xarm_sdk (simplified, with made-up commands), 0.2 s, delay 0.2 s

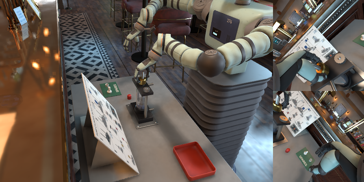R 449 -279 263, 0 0 -100, 99 17 0, 38, tips 13 14 105, 20 65 105, 6 65 106. L 480 -2 224, -1 -2 -100, -99 -15 1, 28, tips 13 -19 104, 21 -59 105, 6 -60 105. Base. Camera 783 817 750, -26 -78 -56, -95 31 1
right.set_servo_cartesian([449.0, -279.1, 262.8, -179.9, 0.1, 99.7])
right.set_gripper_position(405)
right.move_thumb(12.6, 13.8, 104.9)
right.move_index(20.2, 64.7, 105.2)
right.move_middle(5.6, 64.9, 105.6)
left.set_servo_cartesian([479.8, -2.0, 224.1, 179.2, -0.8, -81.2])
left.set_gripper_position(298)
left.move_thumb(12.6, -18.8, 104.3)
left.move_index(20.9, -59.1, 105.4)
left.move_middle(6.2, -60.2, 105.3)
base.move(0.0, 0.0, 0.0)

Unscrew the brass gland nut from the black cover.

right.set_servo_cartesian([448.7, -279.1, 263.0, -179.9, 0.1, 99.8])
right.set_gripper_position(411)
right.move_thumb(12.8, 13.0, 104.9)
right.move_index(20.2, 65.5, 105.1)
left.set_servo_cartesian([479.5, -1.4, 224.6, 179.7, 0.0, -66.1])
left.set_gripper_position(141)
left.move_thumb(14.6, -38.9, 98.5)
left.move_index(18.4, -47.9, 102.0)
left.move_middle(5.3, -47.6, 101.1)
base.move(0.0, 0.1, 0.0)
